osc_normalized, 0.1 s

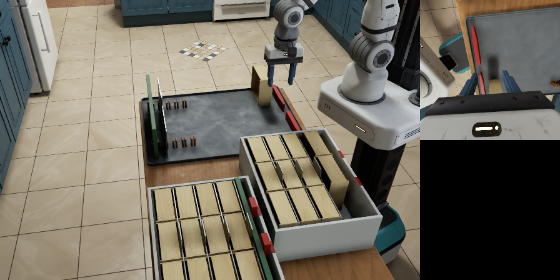R 382 -70 163, 1 1 -100, 93 -37 1, 56. Base. Camera 1212 848 876, -41 -67 -62, -85 53 0

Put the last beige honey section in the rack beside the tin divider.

[-0.046, -0.143, -0.013, 0.000, 0.006, 0.000, -0.02, 0.000, 0.000, 0.000]
